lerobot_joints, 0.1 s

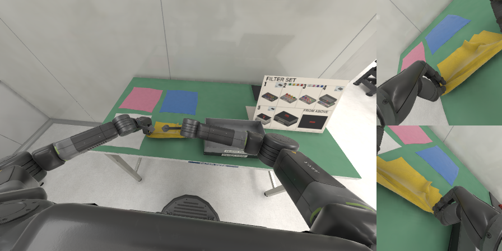R joints 57 10 -85 91 21 -80 77, 462 59 42, 1 0 -100, 99 10 1, 0, tips 16 38 123, 25 46 124, 5 37 120, -10 43 56, -22 42 51. L joints 34 58 -56 110 30 -56 51, 455 273 40, 2 0 -100, -100 7 -2, 0, tips 18 -33 123, 25 -47 124, 5 -40 122, -10 -43 56, -22 -42 51. Torso joints 365. Base. Head 6 52. Camera 68 10 630, 61 6 -79, 10 -99 0
{"right_j1.pos": 57.5, "right_j2.pos": 10.5, "right_j3.pos": -85.0, "right_j4.pos": 91.4, "right_j5.pos": 21.4, "right_j6.pos": -79.6, "right_j7.pos": 77.4, "right_grip.pos": 0, "right_thumb_x.pos": 16.1, "right_thumb_y.pos": 37.8, "right_thumb_z.pos": 122.6, "right_index_x.pos": 24.6, "right_index_y.pos": 46.0, "right_index_z.pos": 124.3, "right_middle_x.pos": 4.9, "right_middle_y.pos": 37.4, "right_middle_z.pos": 120.0, "right_ring_x.pos": -10.0, "right_ring_y.pos": 43.2, "right_ring_z.pos": 56.0, "right_little_x.pos": -22.0, "right_little_y.pos": 42.1, "right_little_z.pos": 50.8, "left_j1.pos": 33.6, "left_j2.pos": 58.5, "left_j3.pos": -55.8, "left_j4.pos": 110.3, "left_j5.pos": 30.2, "left_j6.pos": -56.4, "left_j7.pos": 51.2, "left_grip.pos": 0, "left_thumb_x.pos": 17.9, "left_thumb_y.pos": -33.1, "left_thumb_z.pos": 123.1, "left_index_x.pos": 24.7, "left_index_y.pos": -46.6, "left_index_z.pos": 124.5, "left_middle_x.pos": 5.4, "left_middle_y.pos": -40.0, "left_middle_z.pos": 122.0, "left_ring_x.pos": -9.9, "left_ring_y.pos": -42.5, "left_ring_z.pos": 56.2, "left_little_x.pos": -21.9, "left_little_y.pos": -41.8, "left_little_z.pos": 51.1, "t1.pos": 364.9, "forward.pos": 0.0, "left.pos": 0.0, "turn_left.pos": 0.0, "pan.pos": 6.0, "tilt.pos": 51.9}

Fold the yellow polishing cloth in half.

{"right_j1.pos": 57.3, "right_j2.pos": 10.5, "right_j3.pos": -85.1, "right_j4.pos": 91.4, "right_j5.pos": 21.3, "right_j6.pos": -79.5, "right_j7.pos": 77.5, "right_grip.pos": 0, "right_thumb_x.pos": 18.2, "right_thumb_y.pos": 58.2, "right_thumb_z.pos": 113.7, "right_index_x.pos": 18.6, "right_index_y.pos": 33.8, "right_index_z.pos": 118.5, "right_middle_x.pos": 4.2, "right_middle_y.pos": 34.2, "right_middle_z.pos": 117.7, "right_ring_x.pos": -10.2, "right_ring_y.pos": 42.9, "right_ring_z.pos": 55.6, "right_little_x.pos": -21.6, "right_little_y.pos": 42.1, "right_little_z.pos": 50.7, "left_j1.pos": 33.2, "left_j2.pos": 58.6, "left_j3.pos": -55.9, "left_j4.pos": 110.4, "left_j5.pos": 29.8, "left_j6.pos": -56.2, "left_j7.pos": 51.4, "left_grip.pos": 0, "left_thumb_x.pos": 18.0, "left_thumb_y.pos": -56.1, "left_thumb_z.pos": 113.9, "left_index_x.pos": 19.2, "left_index_y.pos": -33.4, "left_index_z.pos": 118.4, "left_middle_x.pos": 4.4, "left_middle_y.pos": -34.0, "left_middle_z.pos": 117.8, "left_ring_x.pos": -10.0, "left_ring_y.pos": -42.7, "left_ring_z.pos": 56.0, "left_little_x.pos": -21.4, "left_little_y.pos": -41.4, "left_little_z.pos": 51.3, "t1.pos": 364.9, "forward.pos": 0.0, "left.pos": 0.0, "turn_left.pos": 0.0, "pan.pos": 6.2, "tilt.pos": 51.9}
